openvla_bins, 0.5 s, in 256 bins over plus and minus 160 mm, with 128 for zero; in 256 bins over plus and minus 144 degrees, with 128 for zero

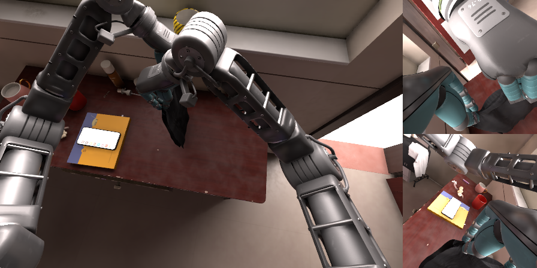R -107 -78 465, 0 35 94, -98 -19 8, 0, tips 14 37 125, 22 51 126, 4 51 126, -12 47 122. L -71 -169 502, 0 36 93, -98 -20 8, 0, tips 15 -30 124, 21 -44 123, 5 -45 124, -13 -47 121. Camera 1450, 0 -36 -93

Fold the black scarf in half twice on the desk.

139 140 153 128 128 128 1 128 128 128 128 128 128 128 128 128 128 128 128 139 140 153 128 128 128 0 128 128 128 128 128 128 128 128 128 128 128 128
